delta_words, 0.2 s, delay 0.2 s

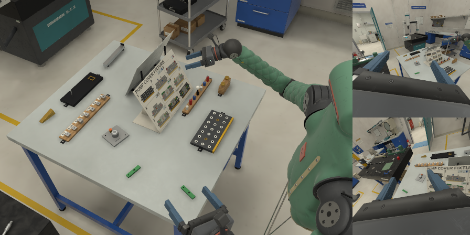R 29 984 1247, -95 32 -2, 4 18 98, 82. L 9 797 442, -53 7 85, 82 30 49, 110. Base. Camera 1491, -2 74 67, 100 3 0

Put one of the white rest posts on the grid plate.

R left 1 down 98 away 41 tipaway 1 cw 3 tipright 9 close 13 L right 0 B500500500
